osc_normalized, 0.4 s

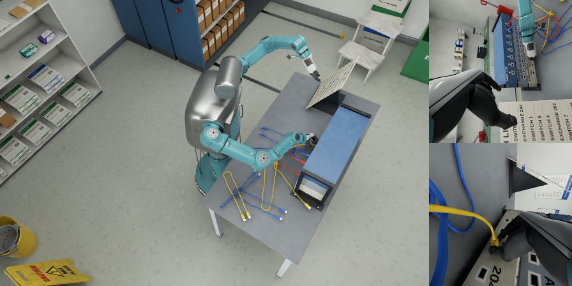R 641 49 853, 69 -20 -70, 27 96 0, 7, tips 20 30 124, 16 60 125, 7 45 63. L 539 326 1181, 50 27 -82, -48 88 0, 46, tips 15 -5 124, 15 -88 126, 6 -44 74. Base. Camera 454 -1017 2526, -22 47 -85, 95 30 -9

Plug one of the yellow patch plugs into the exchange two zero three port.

[-0.141, 0.032, 0.393, 0.000, 0.000, 0.000, 0.69, -0.018, -0.014, 0.000, -0.008, 0.059, 0.004, 0.000, -0.007, 0.054, 0.000, 0.000, 0.000, 0.000, 0.000, 0.000, 0.05, 0.000, 0.000, 0.000, 0.000, 0.000, 0.000, 0.000, 0.000, 0.000, 0.000, 0.000, 0.000]
